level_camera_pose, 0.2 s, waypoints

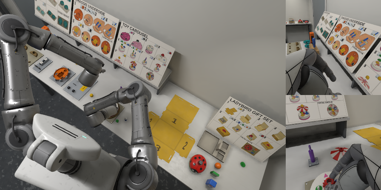R -180 1122 514, -20 81 56, 94 1 33, 5, tips 16 35 134, 17 64 136, 7 48 68, -11 47 60. L -217 873 655, 43 79 44, 71 0 -70, 16, tips 15 -28 134, 16 -73 136, 7 -47 80, -11 -44 71. Base. Camera 2015, 4 88 48, 100 -4 0
R455781379480581556594501533005t500500500i500500500m500500500r500500500 L446718414543579544571500430016t500500500i500500500m500500500r500500500 B500500500

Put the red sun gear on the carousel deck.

R455781379480581556594501533000t501509498i502490497m500500501 Lm500501500
